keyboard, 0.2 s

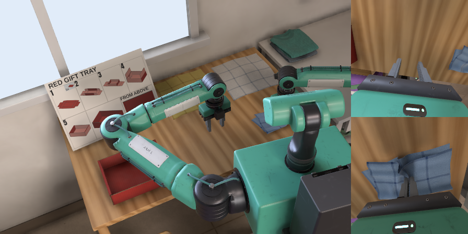R 333 1266 1174, 0 100 0, 92 0 39, 4. L 46 1166 1049, 1 100 -1, 91 0 41, 45. Base. Camera 2040, -7 72 69, 100 9 0

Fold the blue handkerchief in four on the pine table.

R> d1 r6 z3
